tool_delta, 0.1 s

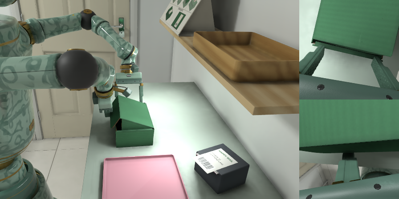R -151 495 883, -1 93 37, 16 37 -92, 0. L -72 487 990, 6 92 -39, -98 -1 -18, 92. Base. Camera 1366, 1 43 90, 100 -3 0

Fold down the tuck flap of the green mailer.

R514495485500501500500 L494499511502498501501 B500500500
